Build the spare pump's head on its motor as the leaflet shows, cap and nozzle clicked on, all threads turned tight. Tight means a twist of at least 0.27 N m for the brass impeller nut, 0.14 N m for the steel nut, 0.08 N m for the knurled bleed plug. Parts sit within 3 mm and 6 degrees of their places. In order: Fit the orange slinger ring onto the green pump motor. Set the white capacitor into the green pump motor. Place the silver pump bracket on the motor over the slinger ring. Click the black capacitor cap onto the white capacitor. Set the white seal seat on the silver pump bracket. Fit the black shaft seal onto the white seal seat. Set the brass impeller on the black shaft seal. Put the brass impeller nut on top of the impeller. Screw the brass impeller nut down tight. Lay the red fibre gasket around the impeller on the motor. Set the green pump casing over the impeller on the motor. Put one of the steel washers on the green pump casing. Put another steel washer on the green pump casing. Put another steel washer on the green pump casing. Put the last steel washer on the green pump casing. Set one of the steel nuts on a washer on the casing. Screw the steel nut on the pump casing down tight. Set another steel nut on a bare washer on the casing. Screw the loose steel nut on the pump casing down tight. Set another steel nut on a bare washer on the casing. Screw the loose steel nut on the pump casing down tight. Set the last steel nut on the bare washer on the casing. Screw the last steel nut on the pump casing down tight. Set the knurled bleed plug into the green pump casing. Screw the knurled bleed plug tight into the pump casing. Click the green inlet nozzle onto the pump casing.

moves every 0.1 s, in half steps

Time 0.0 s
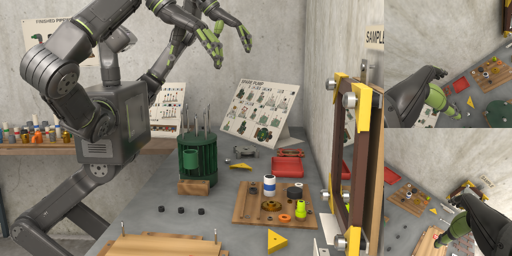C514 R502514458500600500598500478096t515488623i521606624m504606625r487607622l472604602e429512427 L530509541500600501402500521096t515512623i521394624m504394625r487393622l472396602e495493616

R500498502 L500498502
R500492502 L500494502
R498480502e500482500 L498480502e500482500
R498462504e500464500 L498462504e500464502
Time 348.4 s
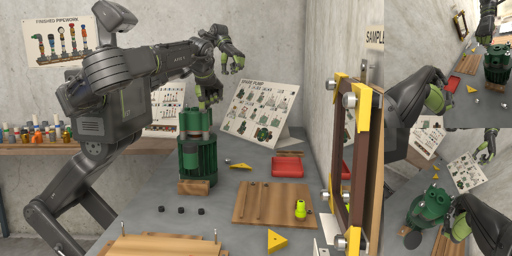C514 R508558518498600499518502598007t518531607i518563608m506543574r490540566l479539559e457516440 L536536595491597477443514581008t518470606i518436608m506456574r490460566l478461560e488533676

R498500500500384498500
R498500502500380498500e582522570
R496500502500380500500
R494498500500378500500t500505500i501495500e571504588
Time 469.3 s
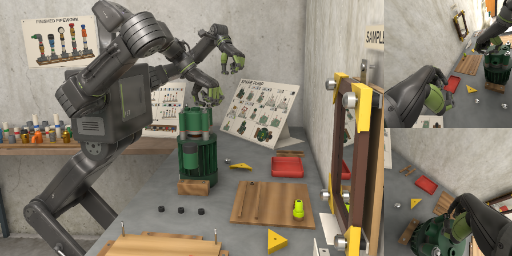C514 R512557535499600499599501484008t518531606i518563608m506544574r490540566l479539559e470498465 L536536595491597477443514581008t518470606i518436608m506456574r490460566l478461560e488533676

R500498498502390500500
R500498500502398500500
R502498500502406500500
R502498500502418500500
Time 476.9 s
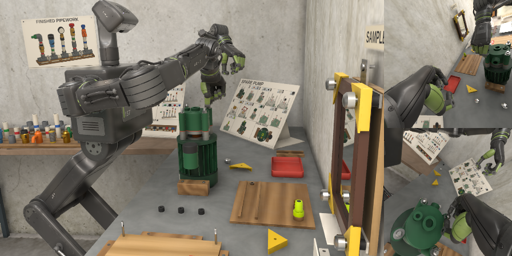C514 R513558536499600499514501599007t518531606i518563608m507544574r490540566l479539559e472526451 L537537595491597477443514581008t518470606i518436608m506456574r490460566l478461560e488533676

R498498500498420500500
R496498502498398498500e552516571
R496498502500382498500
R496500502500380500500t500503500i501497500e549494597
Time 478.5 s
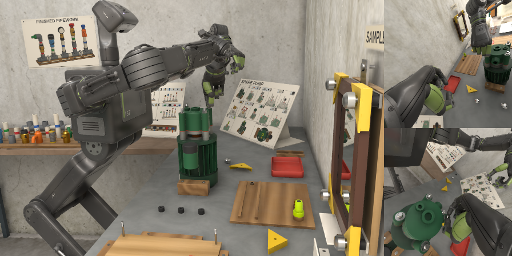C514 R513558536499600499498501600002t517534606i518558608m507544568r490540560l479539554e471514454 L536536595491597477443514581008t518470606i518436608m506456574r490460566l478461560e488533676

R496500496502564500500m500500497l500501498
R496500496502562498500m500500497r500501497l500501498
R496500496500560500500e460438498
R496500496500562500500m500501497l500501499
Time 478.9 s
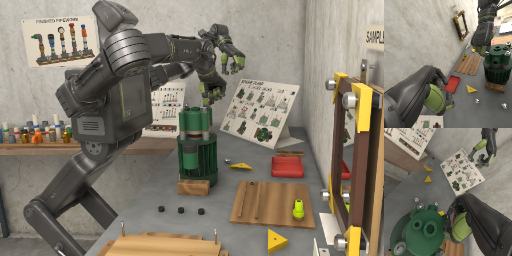C514 R513558536499600499543501590002t517534605i518558608m507544565r490541557l479540552e463504451 L537536595491597477443514581008t518470606i518436608m506456574r490460566l478461560e488533676

R496500496500562500500
R494500496500560500500r499501499l500501499
R494500496500566500500e461410556
R494500496500574500500
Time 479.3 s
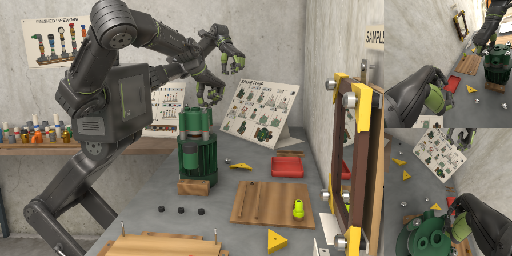C514 R513558536499600499579501561002t517534605i518558608m507545563r490542556l478541551e455487459 L537536595491597477443514581008t518470606i518436608m506456574r490460566l478461560e488533676

R492500496498582500500
R492500496498590500500
R492500496500600500500e507464586
R492500498500608498500e544502566
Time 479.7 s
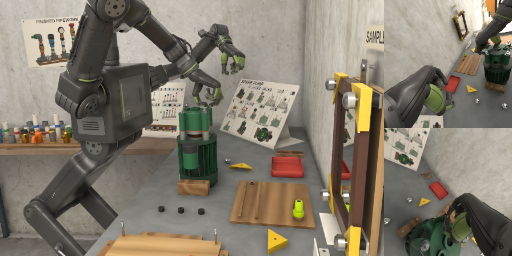C514 R513557535499600499600501500002t518535605i518559608m507545563r490542556l478541551e451473477 L536536595491597477443514581008t518470606i518436608m506456574r490460566l478461560e488533676

R494500498500614498500t501505498r500501499e547504582
R494500498500620500500e542502602
R494498500498622500500e564532579
R494498500498594500500e568550540
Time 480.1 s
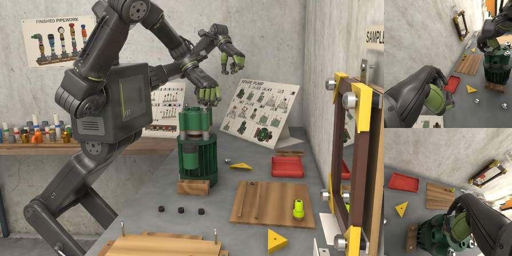C514 R512557535500600499564500423002t518535606i518558608m507545563r490543556l478541551e462476493 L536536595491597477443514581008t518470606i518436608m506456574r490460566l478461560e488533676

R496500500500544500500
hold
R496498500500500500500
hold
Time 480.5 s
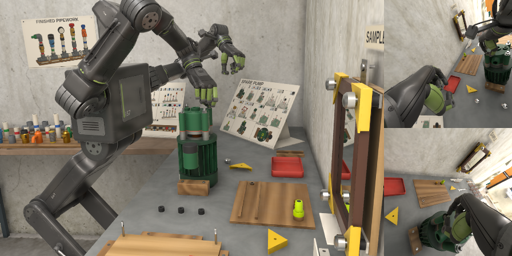C514 R512557535500600499547499412002t518534606i518558608m507545563r490543556l478541551e467480495 L536536595491597477443514581008t518470606i518436608m506456574r490460566l478461560e488533676

hold
R496498500502548500500e544544508
R496498502502590500500t500504498i501494496e577582510
R498500502500568500500t500501499i500498499e560570507
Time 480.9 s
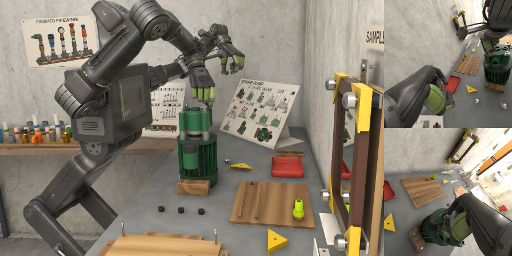C514 R511557536500600500517500401002t518534606i518558608m507545563r490543556l478541551e475488496 L536536595491597477443514581008t518470606i518436608m506456574r490460566l478461560e488533676

R498500500498524500500t500499500i500501500
R498500498500504500500t501496500i500503500e510514499
hold
hold
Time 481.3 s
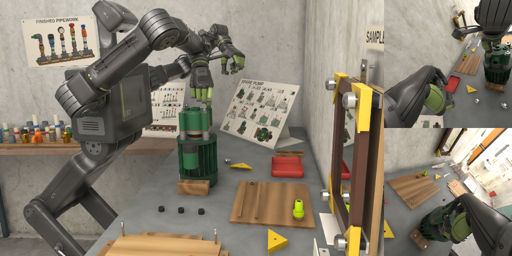C514 R511557536499600499506499400006t518531606i518560608m507545563r490543556l478541551e478493495 L536536595491597477443514581008t518470606i518436608m506456574r490460566l478461560e488533676

Rt499500500i499502500m500499504r500498502l500499502
R498498498500492500500m500498507r500498506l500498505
R498498498500450500500t499500501m500499508r500499505
R500498496500406498500i500501500m499500506r500500503e481486449
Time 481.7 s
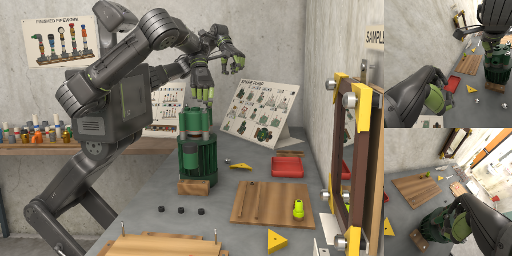C514 R511557536499600499512499401007t518531606i518562608m507543568r490541559l478540554e478492493 L537536595491597477443514581008t518470606i518436608m506456574r490460566l478461560e488533676

R500498496500386498500m499500505r500500505l501499503e472484429
R498498496500382500500m500500502
R498498498500380500500m500500502r500500504l501499502e474520397
R500498498502380500500r500500502l501500502
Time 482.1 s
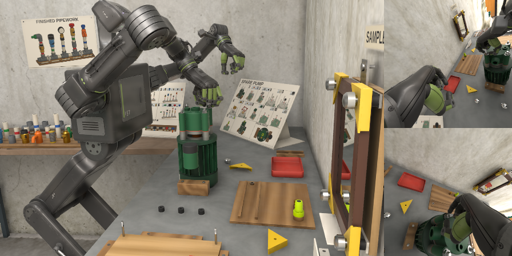C514 R512557535499600499588500452008t518531606i518563608m506543573r490540565l479538558e472492474 L536536595491597477443514581008t518470606i518436608m506456574r490460566l478461560e488533676

R502498498500382500500e474552391
R502498498500384500500
R500498500500392500500l500501501
R500500500502404500500e487564445
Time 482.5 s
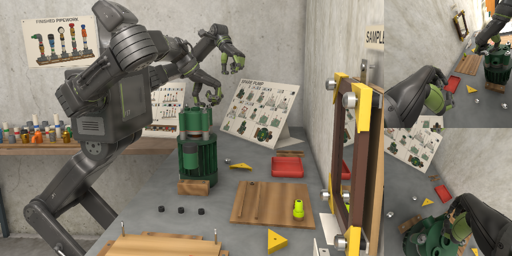C514 R512557535499600498597501526008t518531607i518563608m506543574r490540566l479538559e467505454 L536536595491597477443514581008t518470606i518436608m506456574r490460566l478461560e488533676

R502500500502414500500
R502500500502426500500
R500500498502436500500
R500498498500440500500
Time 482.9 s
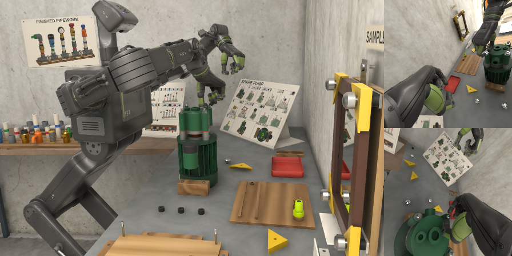C514 R513558536499600499560501580008t518531607i518563608m506543574r490540566l479539560e467517448 L537536595491597477443514581008t518470606i518436608m506456574r490460566l478461560e488533676

R498498500500440500500
R498498500500438500500
R498500500500438500500e527532521
R498498500500440500500
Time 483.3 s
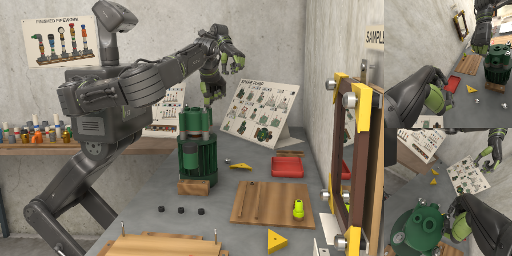C514 R513558536499600499519501598008t518531607i518563608m506543574r490540566l479539560e472525450 L537536595491597477443514581008t518470606i518436608m506456574r490460566l478461560e488533676

R496498502500432498500
R496500500500408498500e547526558
R496500500500388500500e557508583
R496498502500380500500
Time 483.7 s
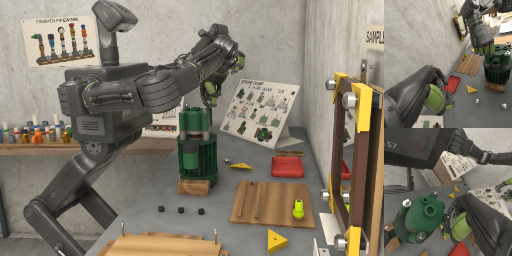C514 R512558536499600499455500589008t518531607i518563608m506543574r490540566l479539560e481530462 L536536595491597477443514581008t518470606i518436608m506456574r490460566l478461560e488533676

R496498502498378498500t500505500i500495500e544478600
R494498502498378498500e534446604
R494498500498398498500e519442585
R496498498500444500500t500498500i501495500
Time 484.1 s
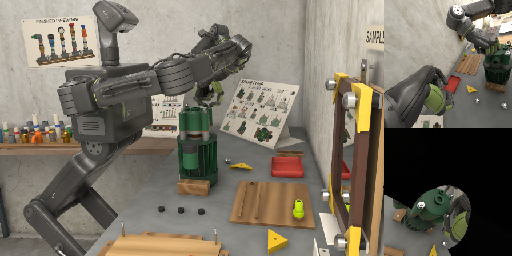C514 R512558537499600500404499526003t518534607i518559608m506543574r490540566l479539560e488522481 L537537595491597477443514581008t518470606i518436608m506456574r490460566l478461560e488533676

R498498496500500500500i501495500
R498500496498562498500i500499499
R500500496498604498500t500503498i500497498r500500499l500500499e469496416
R502500494500620500500t501507497i501495497m500500497r500500497l500500497
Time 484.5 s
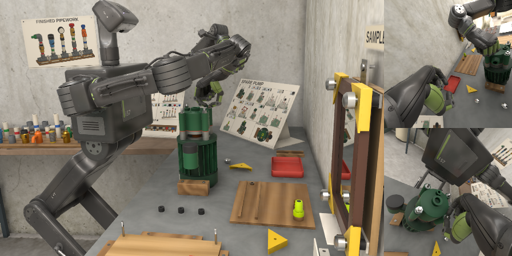C514 R512558537500600499412500547004t518531607i519557608m506543574r490540566l479539560e485521473 L536536595491597477443514581008t518470606i518436608m506456574r490460566l478461560e488533676

R502498496500622500500t501508496i502493496l501500497e445480403
R500498496500622500500m500500497r500500497
R500498494502614500500m500500497r500500497l501501498e434456428
R498498494502590500500m500500497l500500498
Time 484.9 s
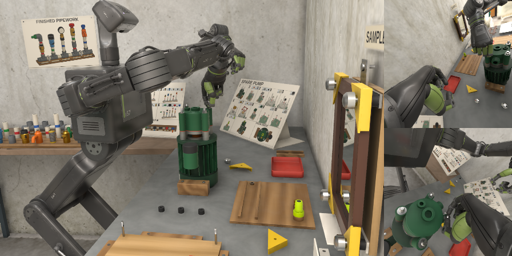C514 R513558537499600499490501599002t518534606i520558608m506543570r490540562l479540556e473515455 L537536595491597477443514581008t518470606i518436608m506456574r490460566l478461560e488533676

R496498494502570498500t500505498m500500497r500500497l500500498
R496498496500564498500i500492495m500500497r500500497l500500498
R496498496500562500500e460440494
R496498496500562500500m500500497r500501497l500501498
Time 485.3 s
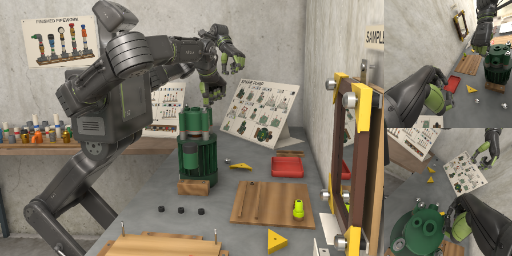C514 R513558536499600499538502593002t518534606i518558608m506543566r490540559l479540554e464505451 L537536595491597477443514581008t518470606i518436608m506456574r490460566l478461560e488533676

R496498496500562500500
R496498496500560498500e462422530
R494498496500562498500m500501498r500501499l500501498
R494498496500572500500
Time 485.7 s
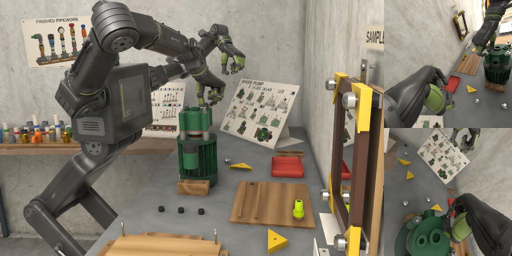C514 R513558536499600499575501567002t518534606i518558608m506544564r490541557l478541552e456489457 L537537595491597477443514581008t518470606i518436608m506456574r490460566l478461560e488533676

R494498496500580500500
R492500496500586500500m500501499r499501499e466414602
R492500496500594500500e489444595
R492500496500604498500e526484573
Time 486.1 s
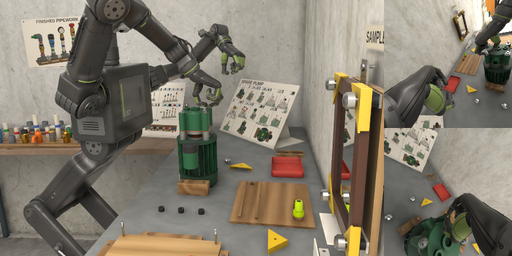C514 R513557535499600499600502509002t518535605i518559608m506545562r490542556l478542551e451473475 L537536595491597477443514581008t518470606i518436608m506456574r490460566l478461560e488533676

R494498498500612498500r500501500e546504572
R494498498500618500500
R494498498498620500500i502491495e549514593
R492498500498612500500e571546560
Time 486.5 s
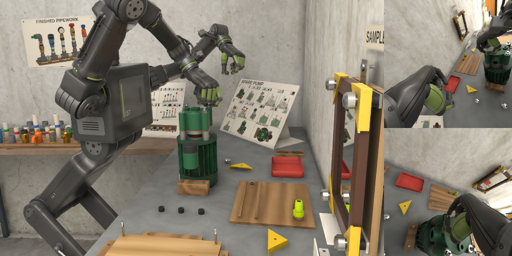C514 R512557535499600500572500431002t518534606i518558608m506545562r490543556l478542551e460475492 L536536595491597477443514581008t518470606i518436608m506456574r490460566l478461560e488533676

R494498500500570500500t500506498i502490495e555542525
R496498500500524500500i502491495
Ri501490495
R496500500
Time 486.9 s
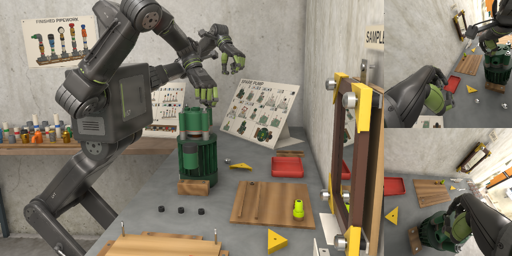C514 R511557535499600499547499412002t518534606i519558608m506545562r490543556l478542551e467480495 L537536595491597477443514581008t518470606i518436608m506456574r490460566l478461560e488533676

R496500500500508500500e510510501
R496500500500548500500e544544508
R496500502502584500500t500504498i501493496e571578510
R496500502500564500500t500502500i500498499e556566505
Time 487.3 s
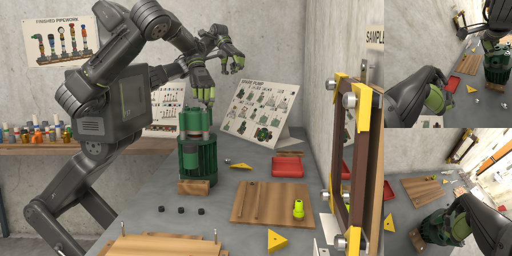C514 R511557535500600499525499403002t518534606i518558609m506545562r490543556l478542551e475488496 L536536595491597477443514581008t518470606i518436608m506456574r490460566l478461560e488533676

R498500500500524500500t500499500i500501500
Rt500497500i499503500e510514499
Rt500495501i499504500
Rt500496500
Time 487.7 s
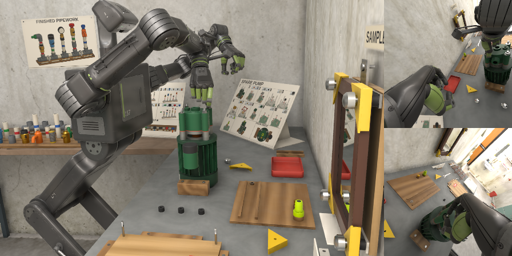C514 R511557536499600499506499400006t518532606i518560609m506545562r490543556l478542551e478493495 L536537595491597477443514581008t518470606i518436608m506456574r490460566l478461560e488533676

Rt500499500i499503500m500499502r500499501l500499501
Rm500499506r500500503
Ri500501499r500498506l501498505
R498498498500474500500m500500506r500499504l501499504
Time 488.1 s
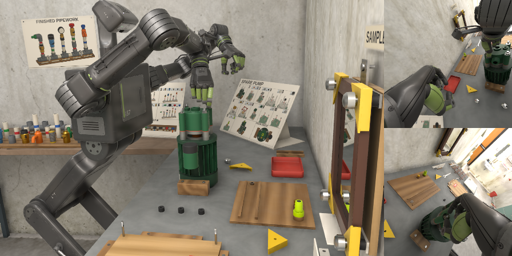C514 R511557536499600499506499400008t518531606i518563609m506544567r490542559l478540552e478493495 L536536595491597477443514581008t518470606i518436608m506456574r490460566l478461560e488533676

R498498496500428500500m500500506r500497504
R498498496500394500500r500498503l500501503e471476442
R498498496500382500500m500499504r500499503l500500503e464478426
R500498496500380498500m500500502r500500502
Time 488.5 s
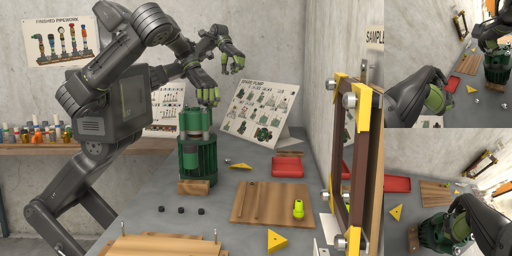C514 R512557535499600499568500426008t518531606i518564608m506544573r490539564l478540557e473489483 L536536595491597477443514581008t518470606i518436608m506456574r490460566l478461560e488533676

R500498498500380498500r500500502
R502498498500382500500r500501502l500500501
R502498498500384500500
R502498498502390500500
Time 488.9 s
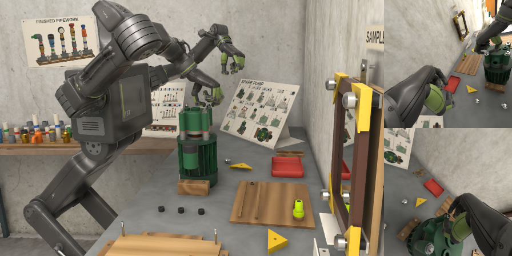C514 R512557535499600498600501506008t518531606i518564608m506544574r490540566l478540559e468500460 L536536595491597477443514581008t518470606i518436608m506456574r490460566l478461560e488533676

R500498500502400500500l501499501
R500500500502406500500e489560453
R502500500500418500500
R502498498502432500500
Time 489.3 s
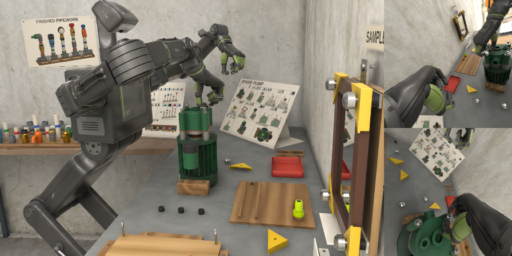C514 R512558536500600498573502568008t518531606i518564608m506544574r490541566l479539560e466512449 L536536595491597477443514581008t518470606i518436608m506456574r490460566l478461560e488533676

R500500500502438500500
R498500500500440500500
R498498500500440500500
R498498500500440500500
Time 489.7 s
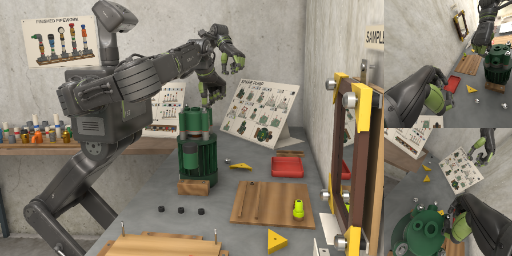C514 R513558536500600499536501593008t518531606i518563608m506544574r490541566l479539560e469522449 L537536595491597477443514581008t518470606i518436608m506456574r490460566l478461560e488533676

R498500500500440500500
R498500500500438500500e530524528
R498498500498418500500
R496498500498396498500e554516573
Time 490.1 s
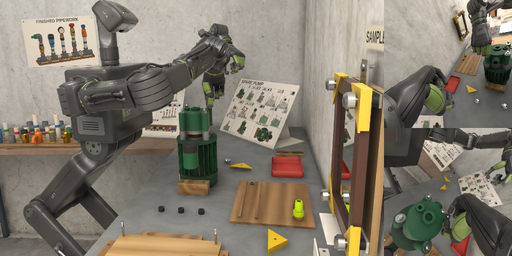C514 R513558536499600499486501599008t518531606i518563608m506544574r490541566l479539560e477528456 L536536595491597477443514581008t518470606i518436608m506456574r490460566l478461560e488533676

R496500502500382500500e555506589
R496498502500380500500t500503500i501496500
R494498502500386498500t500505500i501495500e537468594
R494498500500392498500e525450589
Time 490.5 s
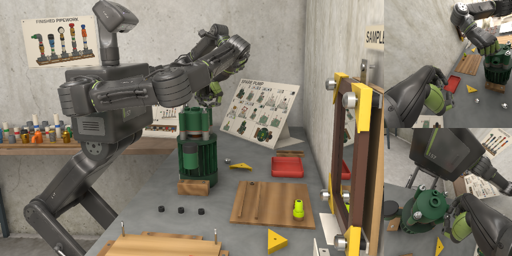C514 R512558537499600500421499562006t518532606i518562608m506544574r490541566l479539560e487527475 L537537595491597477443514581008t518470606i518436608m506456574r490460566l478461560e488533676

R494496498498418500500t500498500i500495500e514456569
R496498498498458500500i500499500
R498500498498516498500t500501498i500497498m500500499r500500499l500500499
R500502496500574498500t500506497i501495496m500500497r500500497l500500497e481496441
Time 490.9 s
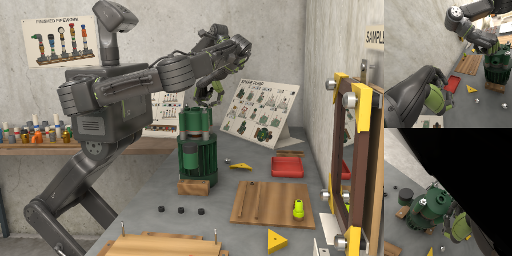C514 R512557537499600499403500525004t518532606i519558608m506544574r490541566l479539560e488522482 L536536595491597477443514581008t518470606i518436608m506456574r490460566l478461560e488533676

R500500496500608500500t500508497i501494496l501500497
R500498494500620500500t501506498m500500497r500500497e455488402
R500498494500622500500t501506498i501492497m500500497r500500497l501501497
R498498494500624500500m500500497e433466410
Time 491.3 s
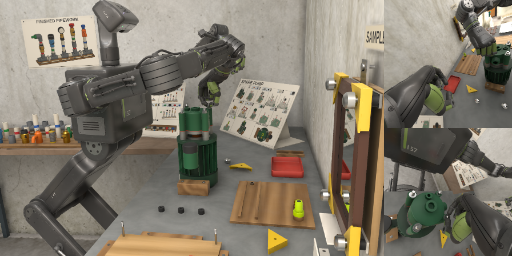C514 R513558537499600498453501588002t517534605i518558608m506544570r490540563l479539556e479520462 L537536595491597477443514581008t518470606i518436608m506456574r490460566l478461560e488533676

R498498494502610500500m500500497r500500497
R496500494502584498500i502492495m500500497r500500497l500500498
R496500496502568498500e457454474
R496500496502562500500m500500497r500501497l500500498
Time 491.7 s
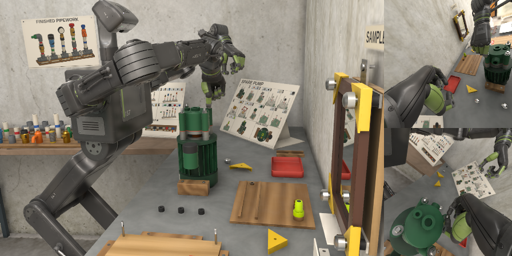C514 R513558536499600499518501598002t517535605i519558608m506544566r490540559l479540553e467511452 L537536595491597477443514581008t518470606i518436608m506456574r490460566l478461560e488533676

R496500496500560500500
R494500496500560500500e462434508
R494500496500560500500m500501498r499501498l500501499
R494500496500562500500
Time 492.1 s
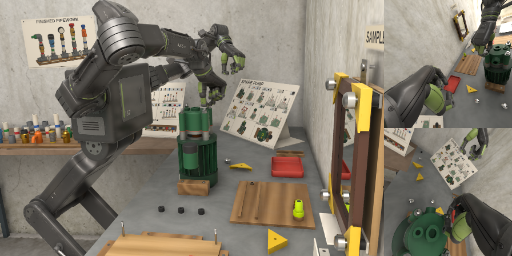C514 R513558536499600499559502580002t517535605i519558608m506544564r490541557l479540552e460497453 L537537595491597477443514581008t518470606i518436608m506456574r490460566l478461560e488533676

R494500498500566500500
R492500498500574500500e460404572
R492500498500578500500t501505498r500501499l500501499
R492500498498586500500
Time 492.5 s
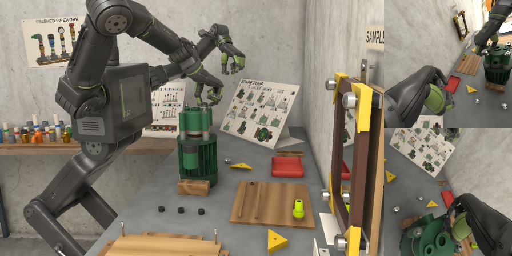C514 R513557535499600499592501540002t517535605i519558608m506545563r490542556l478541551e452479466 L537536595491597477443514581008t518470606i518436608m506456574r490460566l478461560e488533676

R492502498498596500500e499454590
R492500498500604498500e526484577
R492500498500614498500e544500580
R494500500500620500500e545504596
